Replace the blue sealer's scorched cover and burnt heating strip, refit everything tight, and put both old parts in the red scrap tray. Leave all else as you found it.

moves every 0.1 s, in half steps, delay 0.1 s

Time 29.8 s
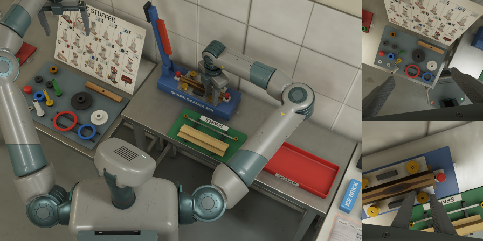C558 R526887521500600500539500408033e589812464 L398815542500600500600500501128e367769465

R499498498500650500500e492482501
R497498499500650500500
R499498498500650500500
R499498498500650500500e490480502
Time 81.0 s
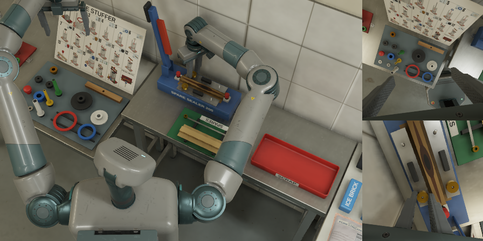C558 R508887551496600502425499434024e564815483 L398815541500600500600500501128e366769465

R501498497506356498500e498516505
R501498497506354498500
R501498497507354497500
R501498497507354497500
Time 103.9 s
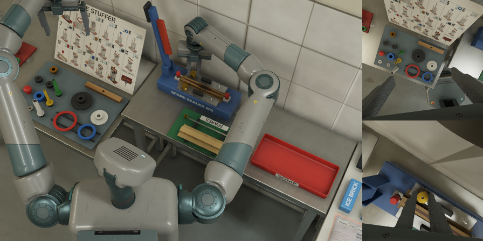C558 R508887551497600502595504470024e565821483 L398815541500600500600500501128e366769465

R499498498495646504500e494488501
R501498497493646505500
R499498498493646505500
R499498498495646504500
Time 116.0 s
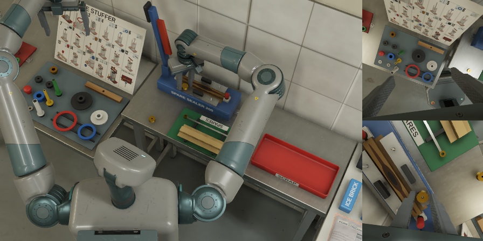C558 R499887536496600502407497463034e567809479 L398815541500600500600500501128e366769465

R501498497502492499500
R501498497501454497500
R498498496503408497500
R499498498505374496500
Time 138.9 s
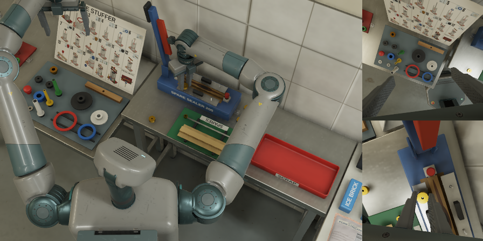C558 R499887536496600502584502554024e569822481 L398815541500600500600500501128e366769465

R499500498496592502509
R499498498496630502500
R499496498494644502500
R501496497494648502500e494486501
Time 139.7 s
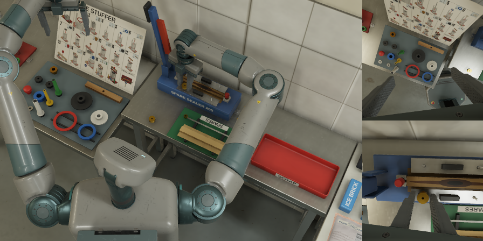C558 R499887536496600502566504425033e568818481 L398815541500600500600500501128e366769465

R501498497495650504500
R499498498495650504500
R499498498495648504500e493480499
R499498498494648502500
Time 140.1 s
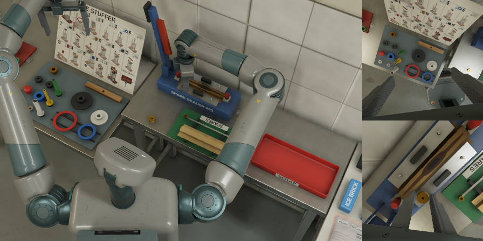C558 R499887536496600502489502401033e568815480 L398815541500600500600500501128e366769465

R499496498494648502500
R501496497494650502500
R501498497495650504500
R499498498495650504500e493482499
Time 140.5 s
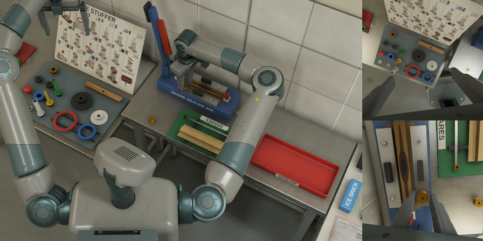C558 R499887536496600502419498441033e567811480 L398815542500600500600500501128e366769465

R499498498495650504500
R499498498494650502500
R499496498494650502500
R498498496494648502500e487476499
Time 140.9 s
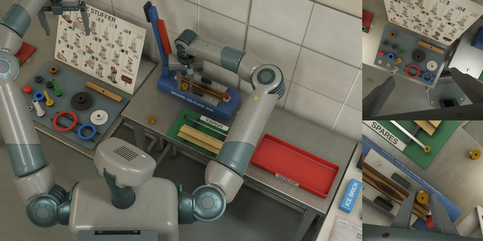C558 R499887536496600502402496521033e566808479 L398815541500600500600500501128e366769465

R499498498495648504500
R499498498495648504500
R501498497495634504500
R501498497498558501500
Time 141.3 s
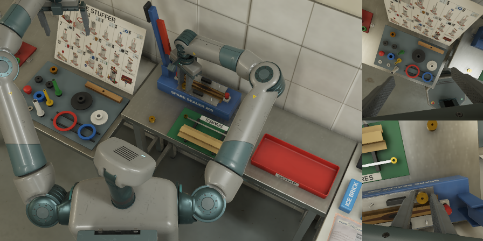C558 R499887536496600502448496585033e565804479 L398815541500600500600500501128e366769465

R501498497502468499483e495504504
R499498498503396497500
R499498498505364496500
R499498498506354498500
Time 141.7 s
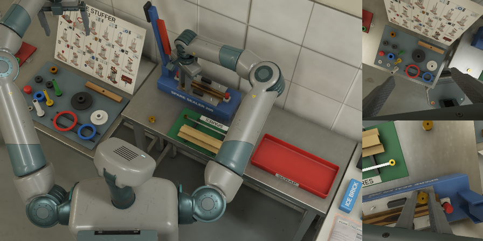C558 R499887536496600502424496565024e565805479 L398815541500600500600500501128e366769465

R499498498507352497500
R499498498507350497491
R499498498507350497500e506524504
R499498498506350498500
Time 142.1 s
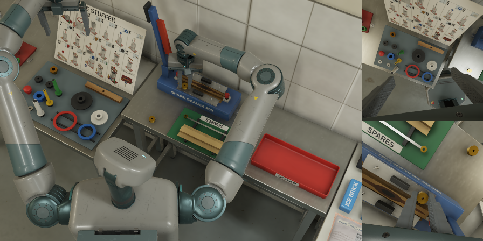C558 R499887536497600502401497487024e567810480 L398815541500600500600500501128e366769465

R499498498506350498500
R499498498506350498500
R499498498506350498500e501522506
R499498498507350497500
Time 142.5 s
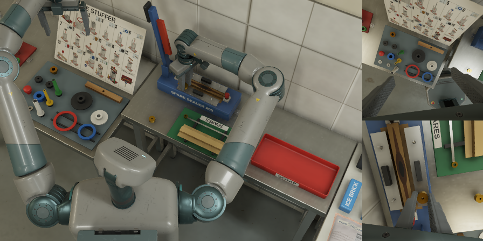C558 R500887536496600502443499418024e568813480 L398815542500600500600500501128e366769465

R499498498507350497500
R499498498507350497500
R499500498507352495500e498518505
R499500498507352495500
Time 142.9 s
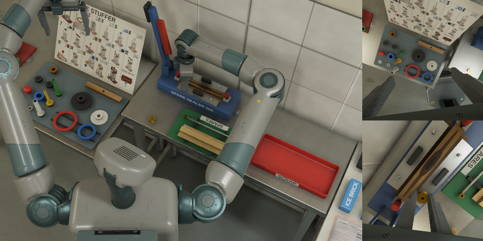C558 R500887536496600502522502403024e568816481 L398815542500600500600500501128e366769465

R499498498507350495500
R499498498505350496500
R499496498503350497500e492514508
R499494498502350495500
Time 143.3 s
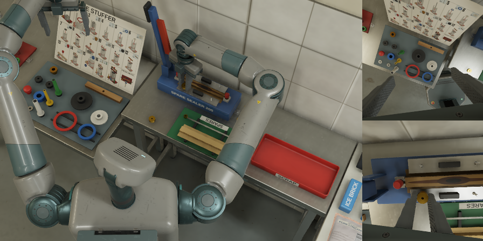C558 R499887536497600502587503451024e568819481 L398815541500600500600500501128e366769465

R499494498501350493500
R499492498499350494500
R499492498499358494500
R499494498498398496500
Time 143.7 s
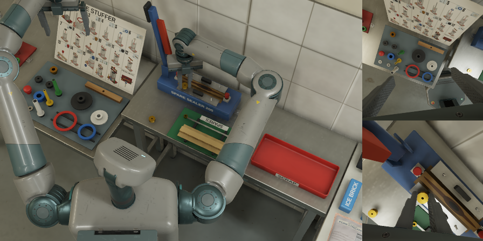C558 R499886536499600500595501531024e567820482 L398815542500600500600500501128e366769465

R498496496499442498500
R498498496500478500500
hold
R501498497
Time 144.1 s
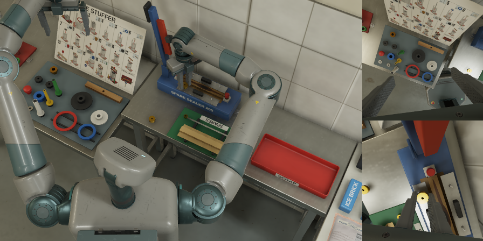C558 R499886536500600500584500554024e566821483 L398815541500600500600500501128e366769465

hold
R501496497
R499492498
R499488498
R499482498e494486501
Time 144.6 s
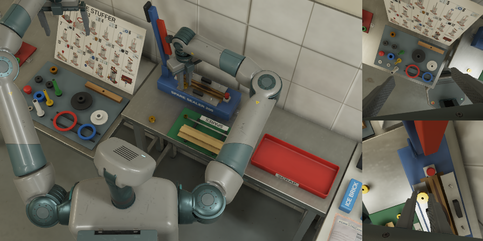C558 R499885536500600500584500554024e566821483 L398815542500600500600500501128e366769465

R496476491500510500500
R489466479500530500500
R473468457500556500500
R458482431500580500500
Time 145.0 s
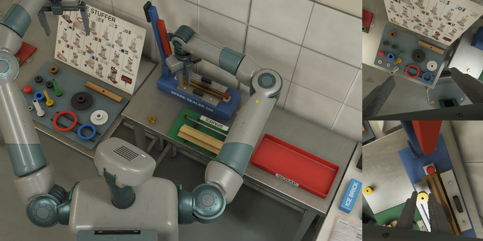C558 R498881533500600500590500543024e566817482 L398815542500600500600500501128e366769465

R445504412500598500500
R441522403500606500500e492488501
R441536401498610501500e487494505
R441546403498612501500e483494507
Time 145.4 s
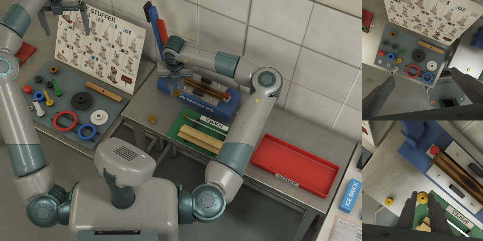C558 R489883519501600501599499488024e565814482 L398815541500600500600500501128e366769465

R443554407499612503500
R448562413499610503500
R454566424499604503500
R467566442498590501500
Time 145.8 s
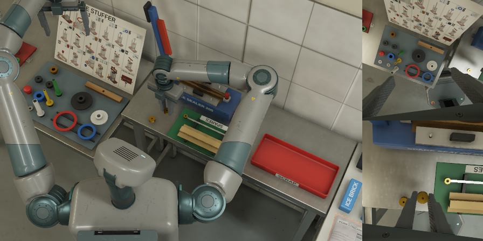C558 R480893505500600500575500433024e562815484 L398815541500600500600500501128e367769465

R480558463500568500500
R490546481500542500500
R496530491
R498518496
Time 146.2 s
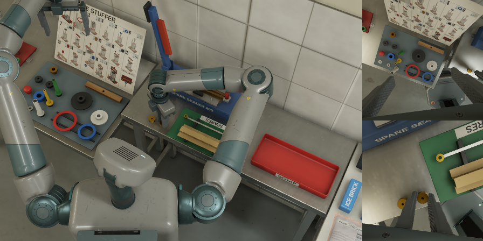C558 R478902501500600500551500414024e560819485 L398815542500600500600500501128e367769465

R501508497500502500510
hold
hold
hold
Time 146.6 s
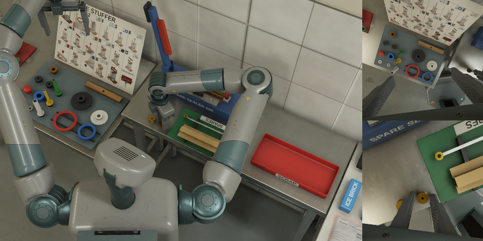C558 R478903500500600500550500414034e560819486 L398815542500600500600500501128e367769465

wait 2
R499496498
R499492498
R499486498e497486499
R502478499500502500500e503484497
R510462504500514500500
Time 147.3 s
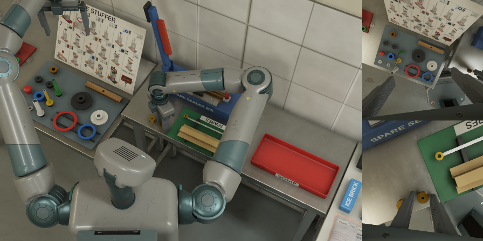C558 R478902501500600500550500414034e560818485 L398815542500600500600500501128e366769465

R522448515500530500500
R542434532500548500500
R562432548500560500488
R580434560500568500500
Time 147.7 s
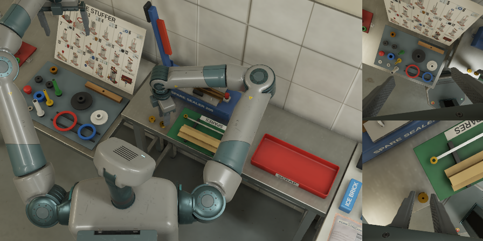C558 R482894504500600500535500406034e564813482 L398815541500600500600500501128e366769465

R589440566500572500500
R593450571500574500500e548478464
R597460574502574499500
R595472575502572499500
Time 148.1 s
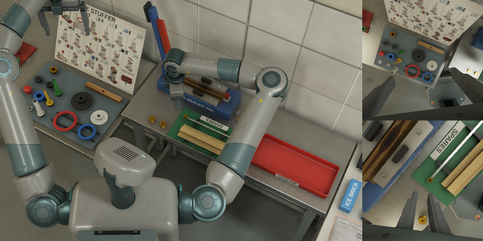C558 R496885515500600499495499400022e572809476 L398815541500600500600500501128e366769465

R591486572502568499500
R574506557502560499500
R555524542502548499500
R532532523502530499500
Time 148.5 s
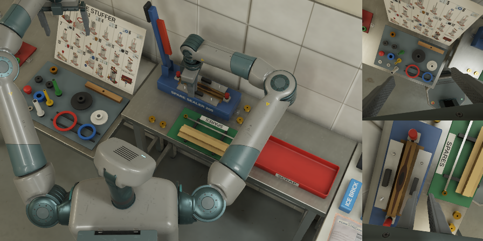C558 R510883526500600500459500409022e577810473 L398815541500600500600500501128e366769465

R515530509
R504524500
R499516498
R499510498500500500500
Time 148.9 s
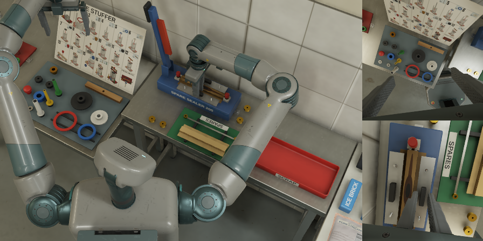C558 R513888528500600500451500413022e578813473 L398815542500600500600500501128e366769465

R499504498500500500478
R499502498
hold
hold
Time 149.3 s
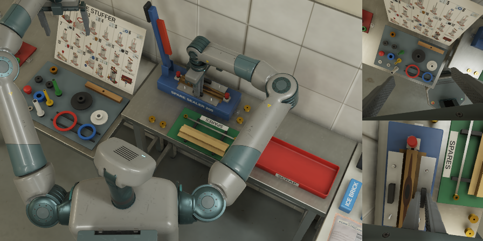C558 R513889528500600500450500413011e578813474 L398815541500600500600500501128e366769465

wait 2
R499494498
R499486498
R499472498
R497460497
R482452494
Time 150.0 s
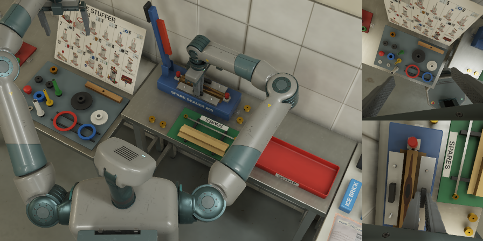C558 R513886528500600500450500413011e578812473 L398815542500600500600500501128e366769465

R462452492e470470511
R429466487
R402486483
R382508478
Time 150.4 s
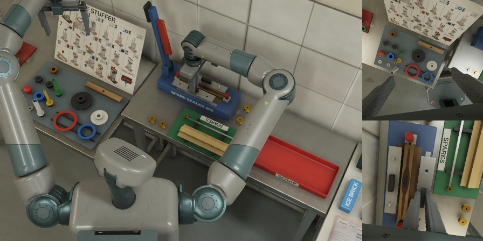C558 R504881527500600500450500413011e572807476 L398815541500600500600500501128e367769465

R375524477
R377540476
R381550477e411514547
R391564479
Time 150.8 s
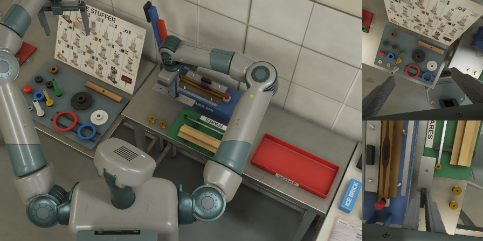C558 R484886523500600500450500413011e558808483 L398815542500600500600500501128e367769465

R405570482
R429572487
R452566490
R476552495
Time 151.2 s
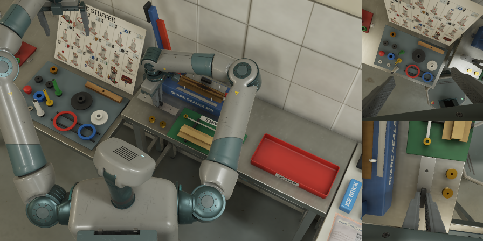C558 R471898521500600500450500413011e548813489 L398815542500600500600500501128e366769465

R490536496
R499520498
R501510497500500500510
R501504497500500500509
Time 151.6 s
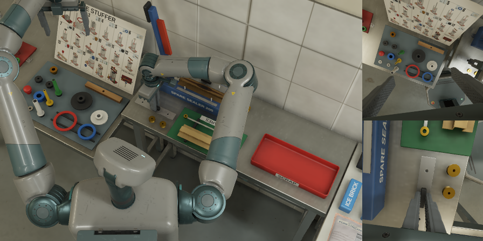C558 R469903521500600500451500413021e546816490 L398815541500600500600500501128e366769465

hold
hold
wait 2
R502494499
R502488499
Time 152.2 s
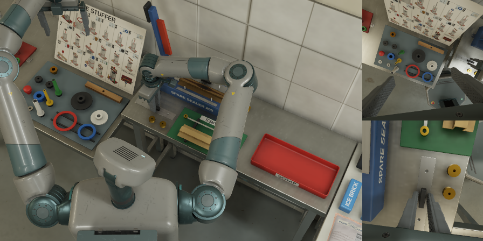C558 R469903521500600500451500413020e546816490 L398815541500600500600500501128e366769465

R502480499
R502470499
R507454501
R518438506
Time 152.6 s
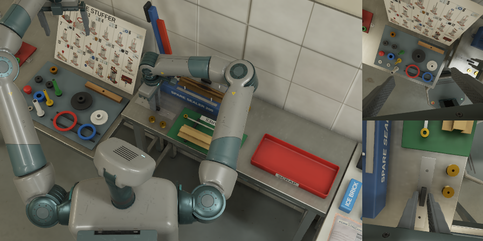C558 R470899521500600500451500413020e547814489 L398815542500600500600500501128e366769465

R541426515
R567420526
R592426537e557472471
R608438543e563480469
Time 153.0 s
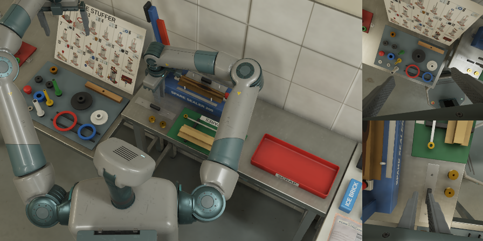C558 R478888525500600500451500413020e554809486 L398815541500600500600500501128e366769465

R615454546
R621468549
R623478550
R623486550
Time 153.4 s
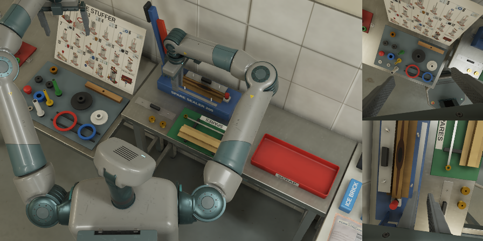C558 R497881533500600500451500413020e564808480 L398815542500600500600500501128e366769465

R621498549
R615508546
R594522538e529522487
R571532529
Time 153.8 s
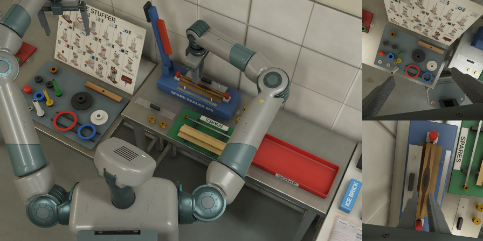C558 R516882541499600500451499413020e572812477 L398815541500600500600500501128e366769465

R539534516
R518530507
R506524499
R501518497
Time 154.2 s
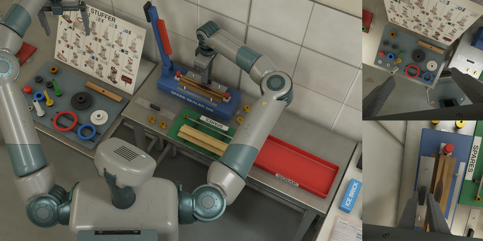C558 R521888543500600500451500413020e574814477 L398815542500600500600500501128e366769465

hold
R499504498
hold
R499500498500500500480
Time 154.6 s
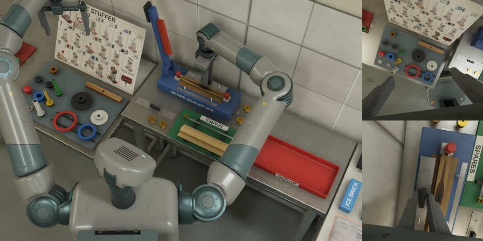C558 R521889543500600500451500413020e574815477 L398815541500600500600500501128e366769465

hold
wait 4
R499492498
R499484498
R499470498
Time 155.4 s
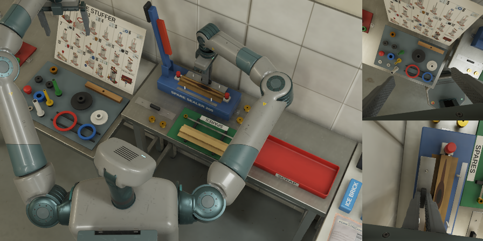C558 R521889543500600500451500413011e574815477 L398815542500600500600500501128e366769465

R498458496
R504444485
R510432467
R510424441
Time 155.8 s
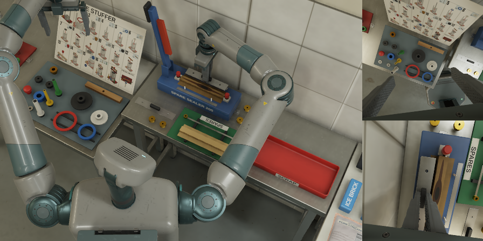C558 R522881542500600500451500413011e575812475 L398815542500600500600500501128e366769465

R499426420
R464444415e516464476
R426468427e485468500
R390496451e451478527
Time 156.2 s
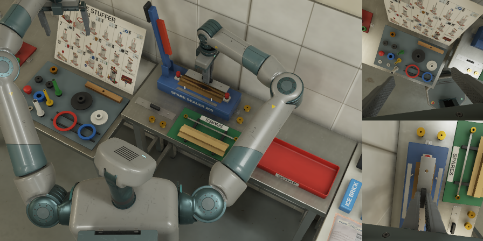C558 R518872530500600501451500413011e579806470 L398815541500600500600500501128e366769465

R372518474e425492549
R364536493e410504560
R367548504
R375562512
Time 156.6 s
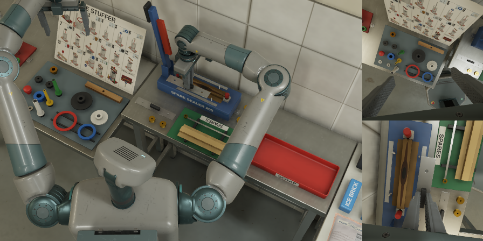C558 R498876527500600499451500413011e567805478 L398815542500600500600500501128e366769465

R383574515
R397588518
R414596517
R440594512
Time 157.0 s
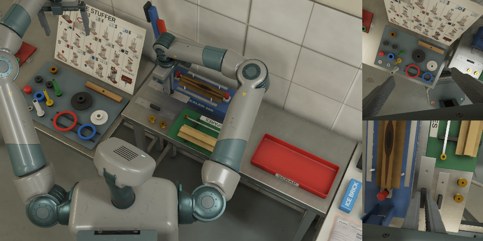C558 R480890530500600499450500413011e552811487 L398815542500600500600500501128e366769465

R466584506
R486560502e482536514
R496540500e491524508
R499520498e493512505
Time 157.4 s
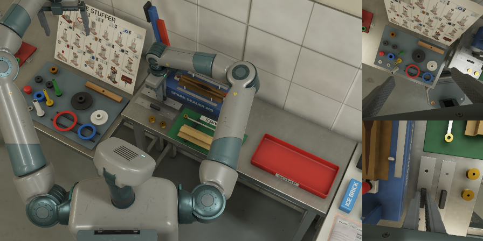C558 R476902532500600500450500413011e548818490 L398815542500600500600500501128e366769465

R499512498500500500510e494506502
R499504498500500500509e496504502
hold
hold
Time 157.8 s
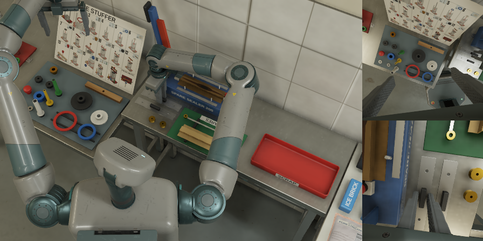C558 R475903532500600500450500413020e548818490 L398815541500600500600500501128e366769465

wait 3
R501494497
R501488497
R501480497
R501470497
R503452497
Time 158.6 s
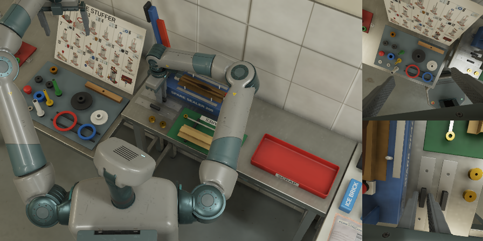C558 R476902531500600500450500413020e548817490 L398815542500600500600500501128e366769465

R509434496
R527414493
R549402488500500500516
R573400482
